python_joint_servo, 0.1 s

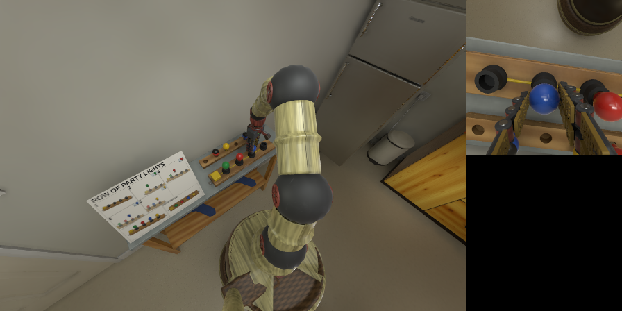R joints 24 17 35 90 1 37 -45, 540 -222 108, 0 1 -100, -36 93 1, 43. Torso joints 263. Camera 42 157 923, 50 -25 -83, -44 -90 0
arm.servo_j([0.416, 0.298, 0.615, 1.577, 0.013, 0.650, -0.792])
arm.gripper.move(0.043)
torso.move(0.263)

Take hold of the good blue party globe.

arm.servo_j([0.416, 0.299, 0.614, 1.575, 0.014, 0.652, -0.767])
arm.gripper.move(0.040)
